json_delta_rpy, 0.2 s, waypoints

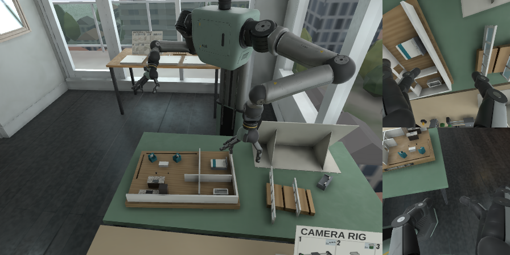R 301 -378 220, 62 35 -70, 49 -87 0, 56, tips 0 -37 145, 23 98 133, 0 36 147, -23 100 132. L 359 364 160, 12 3 -99, -25 97 0, 106, tips 0 63 145, 23 -102 129, 0 -61 147, -23 -103 129. Base. Camera 1057 698 868, -59 -55 -59, -67 74 -3

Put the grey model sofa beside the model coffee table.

{"right": {"position": {"x": -0.3, "y": 0.3, "z": 0.2}, "rotation": {"roll": -0.1, "pitch": 0.0, "yaw": 0.0}, "thumb": {"thumb_x": 0.0, "thumb_y": -0.6, "thumb_z": 0.1}, "index": {"index_x": 0.0, "index_y": 3.8, "index_z": -3.8}, "middle": {"middle_x": 0.0, "middle_y": 0.7, "middle_z": -0.5}, "ring": {"ring_x": 0.0, "ring_y": 4.5, "ring_z": -4.4}}, "left": {"position": {"x": -26.6, "y": 45.6, "z": 0.3}, "rotation": {"roll": -0.3, "pitch": 3.0, "yaw": 6.4}, "thumb": {"thumb_x": 0.0, "thumb_y": -0.5, "thumb_z": -0.1}, "index": {"index_x": 0.0, "index_y": 0.4, "index_z": 0.6}, "middle": {"middle_x": 0.0, "middle_y": 0.4, "middle_z": -0.1}, "ring": {"ring_x": 0.0, "ring_y": 0.0, "ring_z": 0.2}}, "base": {"forward": 0.0, "left": -0.1, "turn_left": 0.0}}
